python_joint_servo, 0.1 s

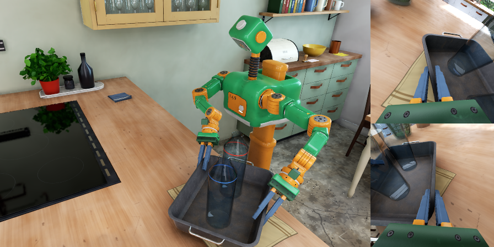R joints 81 -15 -86 64 -139 50 64, 471 223 58, 58 55 -59, 56 -80 -20, 11. L joints 77 91 -85 72 -69 31 5, 457 516 56, 79 10 -60, 39 -84 38, 15. Torso joints 787. Camera 939 889 669, -45 -76 -47, -87 50 1
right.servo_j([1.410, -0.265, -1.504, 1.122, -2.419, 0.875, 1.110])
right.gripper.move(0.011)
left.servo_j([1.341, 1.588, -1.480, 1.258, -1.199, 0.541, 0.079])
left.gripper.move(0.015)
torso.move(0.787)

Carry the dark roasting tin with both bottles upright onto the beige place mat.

right.servo_j([1.389, -0.252, -1.513, 1.136, -2.440, 0.857, 1.117])
right.gripper.move(0.001)
left.servo_j([1.321, 1.595, -1.499, 1.258, -1.125, 0.502, 0.001])
left.gripper.move(0.000)
